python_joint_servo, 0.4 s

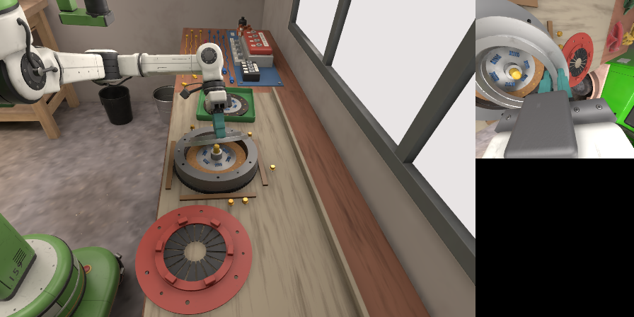R joints -93 67 88 94 -104 -84 -14, 712 197 196, 17 -60 -79, 21 -76 62, 14. Torso joints 545. Base. Camera 734 -451 696, 4 73 -68, 100 0 6
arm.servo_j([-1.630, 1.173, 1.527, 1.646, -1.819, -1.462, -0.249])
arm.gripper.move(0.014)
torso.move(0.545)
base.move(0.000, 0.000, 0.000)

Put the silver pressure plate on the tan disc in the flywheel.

arm.servo_j([-1.535, 1.256, 1.626, 1.748, -1.595, -1.399, -0.453])
arm.gripper.move(0.000)
torso.move(0.546)
